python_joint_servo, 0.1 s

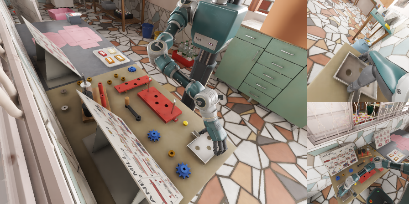R joints 66 -10 -93 71 66 -46 2, 426 329 17, 0 0 -100, 15 99 0, 95, tips 16 -11 124, 21 100 125, 4 100 125, -13 100 122, -28 95 107. Torso joints 710. Base. Camera 905 317 592, -58 -41 -71, -67 74 11
arm.servo_j([1.160, -0.167, -1.628, 1.244, 1.154, -0.811, 0.036])
arm.gripper.move(0.095)
arm.move_thumb(0.016, -0.011, 0.124)
arm.move_index(0.021, 0.100, 0.125)
arm.move_middle(0.004, 0.100, 0.125)
arm.move_ring(-0.013, 0.100, 0.122)
arm.move_little(-0.028, 0.095, 0.107)
torso.move(0.710)
base.move(0.000, 0.000, 0.000)

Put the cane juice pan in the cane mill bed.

arm.servo_j([1.168, -0.164, -1.621, 1.255, 1.154, -0.817, 0.044])
arm.gripper.move(0.080)
arm.move_thumb(0.016, 0.026, 0.128)
arm.move_index(0.020, 0.079, 0.127)
arm.move_middle(0.004, 0.088, 0.125)
arm.move_ring(-0.013, 0.096, 0.123)
arm.move_little(-0.028, 0.095, 0.108)
